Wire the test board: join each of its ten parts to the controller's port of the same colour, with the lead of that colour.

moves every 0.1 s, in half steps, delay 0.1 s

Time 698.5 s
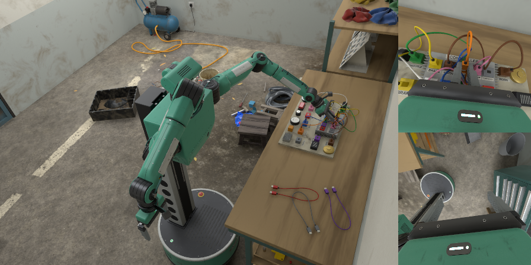C543 R424769412500600500451500413110e464677488 L661852623565568464451500413015e552768676

L496512500
hold
hold
L496502500
L496496500
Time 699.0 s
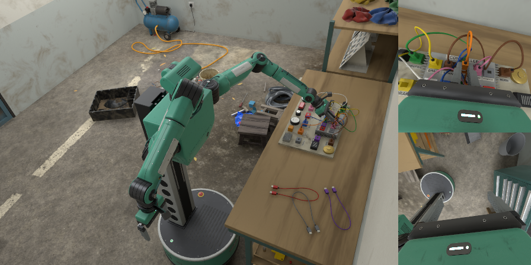C543 R424769412500600500451500413110e464677488 L662852623566566464452501413015e552769676

L501494497
L505494496
hold
L498496496
L499504498
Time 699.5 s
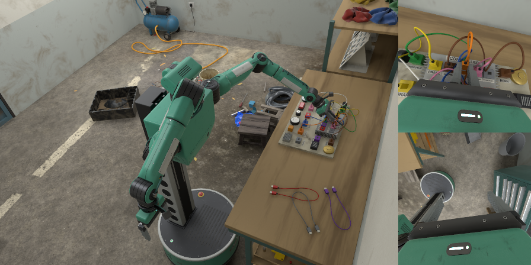C543 R424769412500600500451500413110e464677488 L663852623564568465451500413015e552768675

L497510499
L496510500
hold
hold
hold
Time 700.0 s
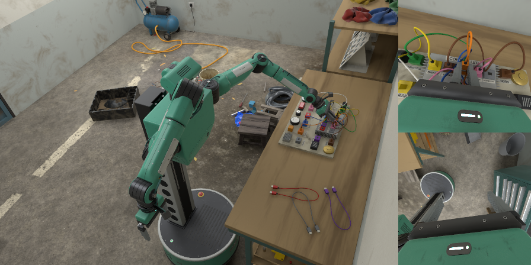C543 R424769412500600500451500413110e464677488 L663853622565567464452501412015e553769675

L495512498
L495518498
L495524498
L495530498
L495528498
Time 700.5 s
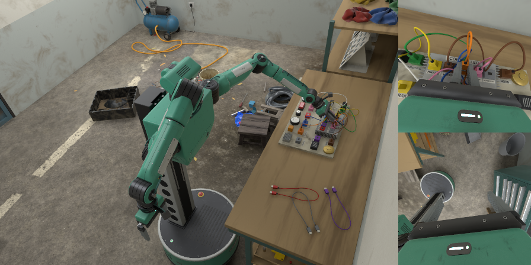C543 R424769412500600500451500413110e464677488 L663853622566566464452501412015e553770674

hold
hold
L495532498
L495534498
hold
hold
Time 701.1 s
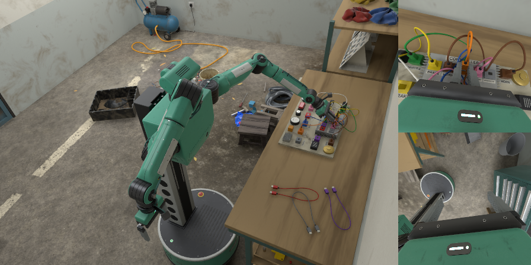C543 R423769412500600500451500413110e465677487 L663853622567565464452501412015e553770674

L495516498
L495502498503502507510
L494498496503502505508
L496488497
L496476500
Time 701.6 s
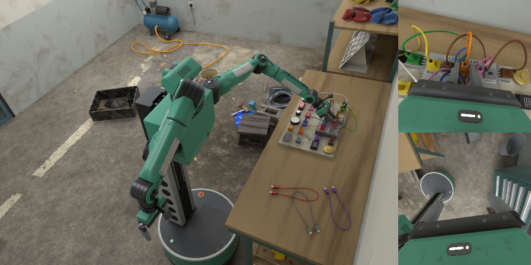C543 R425769412500600500451500413110e464677488 L663854622565567464451501413025e553770675

L496464497
Re504504498 L498458496e499482503
L500460496
L501474497
hold
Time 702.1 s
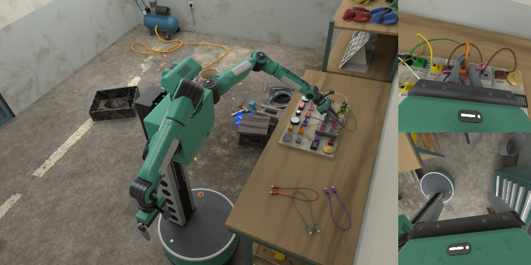C543 R424769412500600500451500413110e464677488 L663846622565567464451501413023e552766676

hold
L497496499500500500477
hold
hold
hold
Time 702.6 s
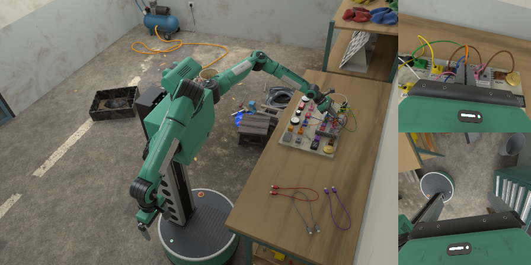C543 R424769412500600500451500413110e464677488 L663845622565567464451501413002e551766676

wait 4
L499498498
hold
hold
hold
L497504499
L497512499
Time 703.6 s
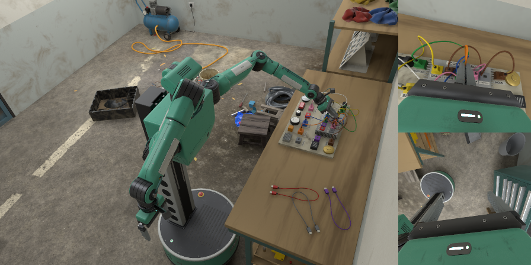C543 R424769412500600500451500413110e464677488 L664845622565567464451501413002e552766676

L497516499
L496518500
L496522500
L496526500
hold
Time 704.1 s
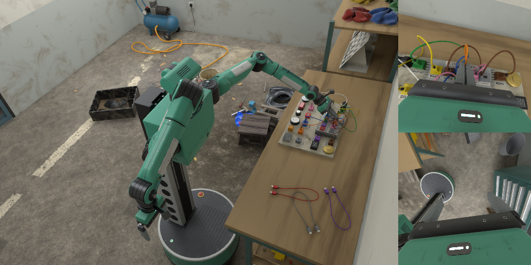C543 R424769412500600500451500413110e464677488 L664846621566566464451501413002e552767675

L495522503
hold
hold
L495528503
L495534503
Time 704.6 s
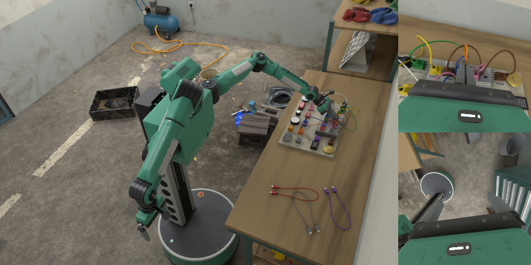C543 R424769412500600500451500413110e465678488 L664847621566565463451501413002e552768675

L495536503
hold
hold
L495540503504500509500
L493542503
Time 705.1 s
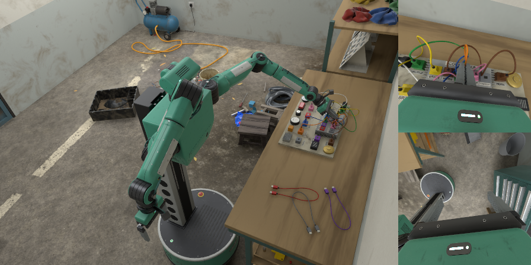C543 R423769412500600500451500413110e465678488 L664847621567564463451501413002e552768675

L493544503
hold
hold
L495546503
L495548503
hold
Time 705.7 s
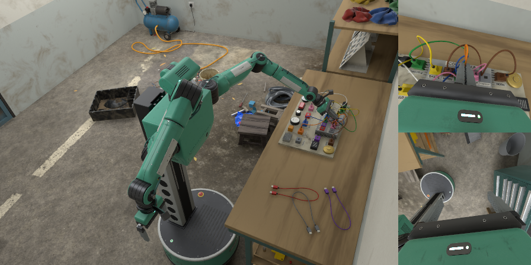C543 R423769412500600500451500413110e465678488 L664847621568564463452501412002e553768675

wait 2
L495544503
L495540503
L495534503
L495518503
L495502503
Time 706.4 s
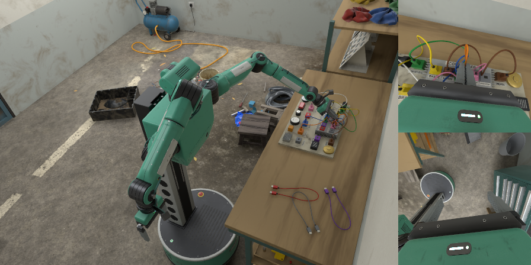C543 R423769412500600500451500413110e465678488 L664847621567564463452501413002e552768675

L497502504
L495504503
L495506503
hold
hold
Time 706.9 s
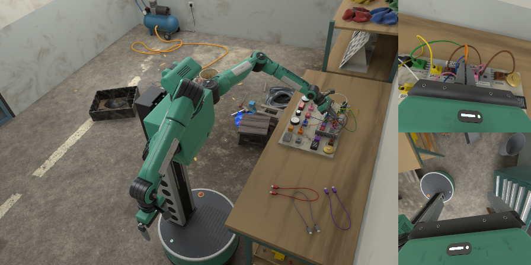C543 R424769412500600500451500413110e464678488 L664846622565567464451500413002e552767676

L497498499500500500500
hold
L498500501
hold
hold
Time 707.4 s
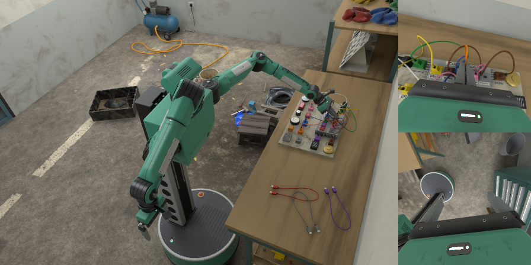C543 R424769412500600500451500413110e464677488 L664846622565567464451500413002e551767676

L497496499500500500500
hold
L497498499
hold
hold
L497498499500500500522
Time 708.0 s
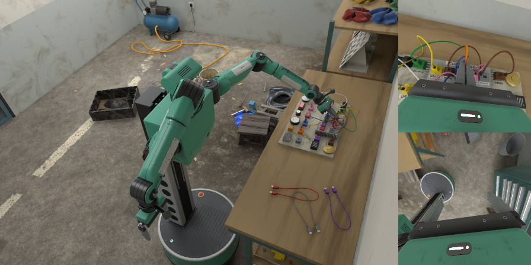C543 R424769412500600500451500413110e464677488 L664846622565567464451500413002e551767676

hold
hold
hold
L492506502505500506500
L480524509511500519500
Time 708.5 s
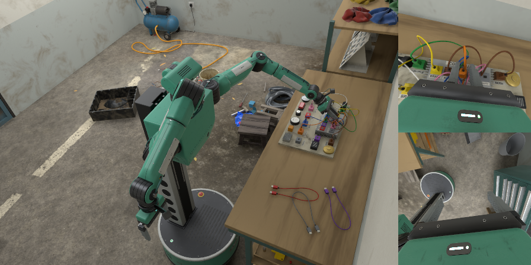C543 R424769412500600500451500413110e464677488 L664846622565567464451500413024e551767676

L478534510513498523500
L490530503509500514500
L500518496504500505500
L501506497
hold
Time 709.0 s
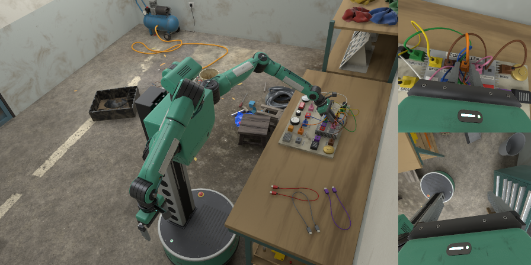C543 R424769412500600500451500413110e464677488 L661853623556577470451501413024e554768673

hold
L497498499500500500476
hold
hold
hold
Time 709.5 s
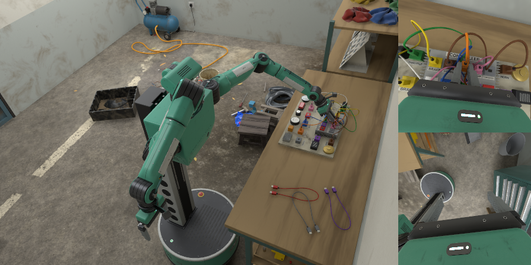C543 R424769412500600500451500413110e464677488 L662853623556577470452501412015e554768673

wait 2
L499490498
L499482498
L499468498
L496454497
L495448498
L498442501
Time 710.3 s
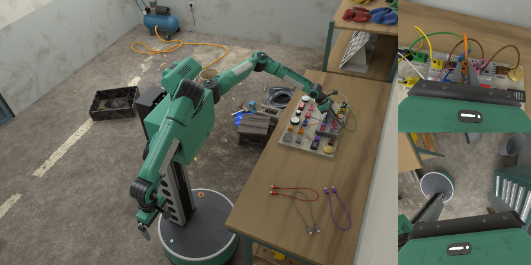C543 R424769412500600500451500413110e464677488 L662847623556577470452501413015e553766674

L497460499
hold
hold
hold
hold
L504496509
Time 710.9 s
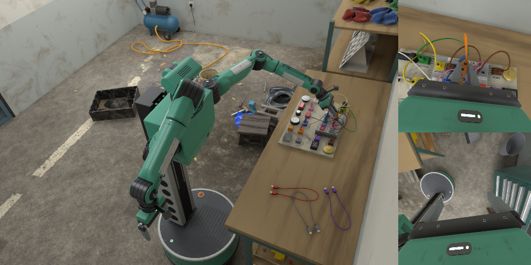C543 R424769412500600500451500413110e464677488 L662841623556577470452501413015e551765676

L510496517e508500494
L511500519e510500493
L509506514e509502491
L503516505e508508489
L496522497e513506489
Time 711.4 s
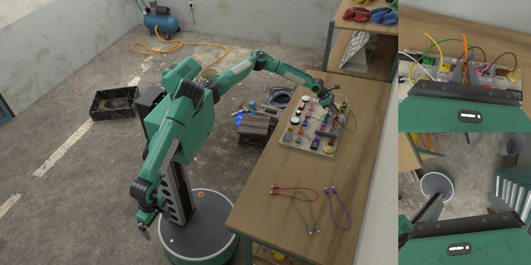C543 R424769412500600500451500413110e464677488 L665842627556577470452501413015e552765675

L496516495
hold
hold
hold
L495478498
L494460496
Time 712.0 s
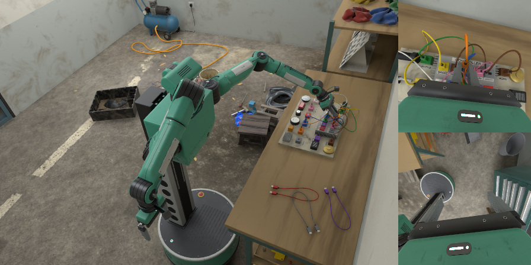C543 R424769412500600500451500413110e464677488 L664845626556577470452501413015e553766674

L487442491
L481438483
L468450466
L459470451
L455486442
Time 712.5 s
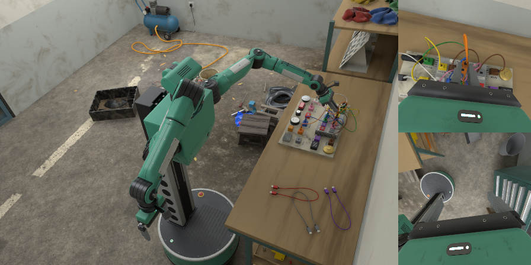C543 R424769412500600500451500413110e464677488 L661833622556577470452501412015e549763678

L455496442
L454510445e503496496
L457524452e505498496
L467544469e509504491
L479556488e512506488
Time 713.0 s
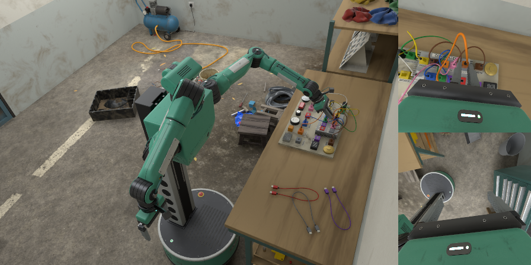C543 R424769412500600500451500413110e464677488 L650834608556577470452501412015e548762679

L488552499
L492538502
L494520501
hold
hold
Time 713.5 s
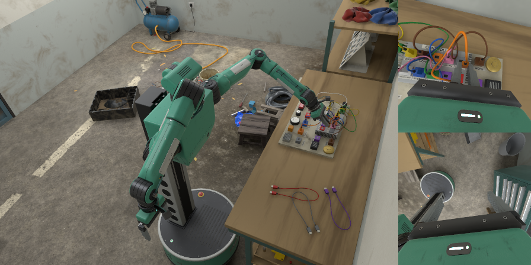C543 R424769412500600500451500413110e464678488 L647846607556577470452501412015e550764678

L503482512
L511470528
L521470548
L529480561
L535498565
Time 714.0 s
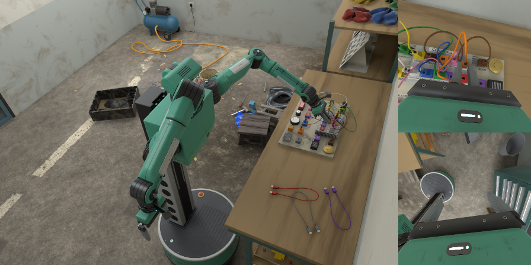C543 R424769412500600500451500413110e464678488 L649842612556577470452501413015e548764680

L537512555
L532520535
L521524516
L509516505
hold
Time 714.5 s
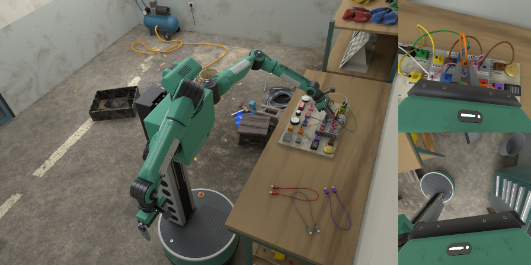C543 R424769412500600500451500413110e464678488 L658846624556577470451501413015e550765678

hold
hold
hold
L507516497e516500483
L514532493e526504472
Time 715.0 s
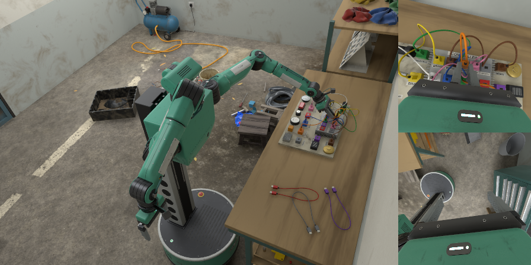C543 R424769412500600500451500413110e464678488 L659846625556577470452501413015e550766677

L512526492
L506508495
L501496497
L499494498
hold
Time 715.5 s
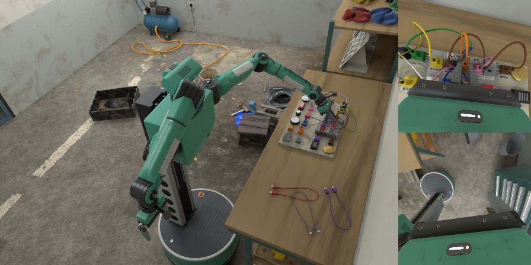C543 R424769412500600500451500413110e464678488 L662851623556577470452501413015e554766673

L497500499
L496508497
L496514497
L497510499
hold
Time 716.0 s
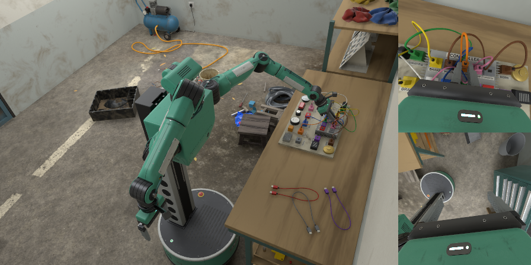C543 R424769412500600500451500413110e464678488 L662852623556577470452501413015e554767673

hold
L498512501
L498518501
L497524499
L498528501
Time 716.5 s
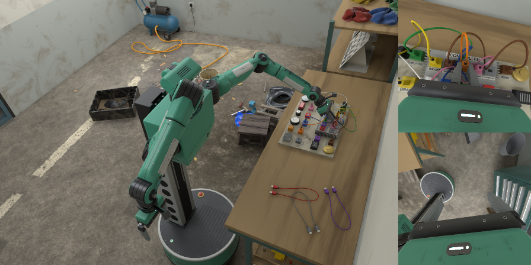C543 R424769412500600500451500413110e464678488 L662853623557576469452501413015e555768673

L498528501
hold
hold
hold
L498526501
L498528501
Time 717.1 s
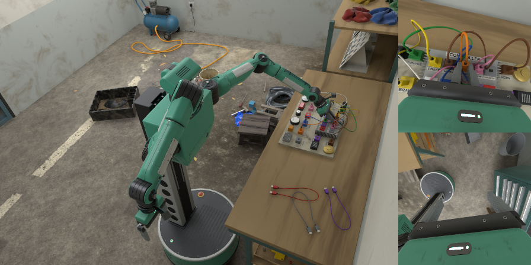C543 R424769412500600500451500413110e465678488 L662854623558576469452501413015e555768672

hold
hold
hold
L498514501
L498502501501500506510
L497500499500500504509
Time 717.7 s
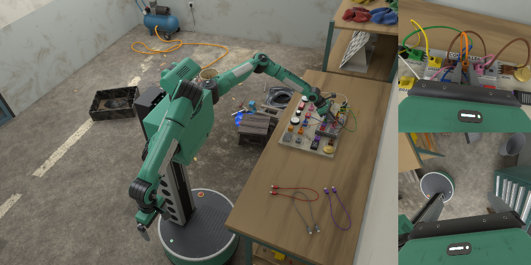C543 R424769412500600500451500413110e465678488 L662854623557576469452501413015e555768672

hold
hold
hold
L496498502
L495496503
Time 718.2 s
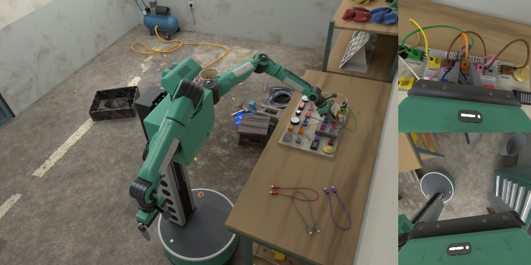C543 R424769412500600500451500413110e464678488 L662854623556577469452500412024e555768673

L486486507
L478470510
L473440513
L472410511502498504500e468476531
L478386504509488518500e485466514
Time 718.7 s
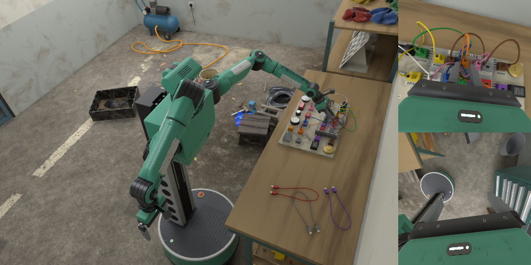C543 R424769412500600500451500413110e464678488 L658845626556577470452500412024e550766678

L485378492516474532500e515458484
L481394456517464541500e542454453
L471422421515458541500e558450430
L459458391509460533500e561452420
L451486375505462524503
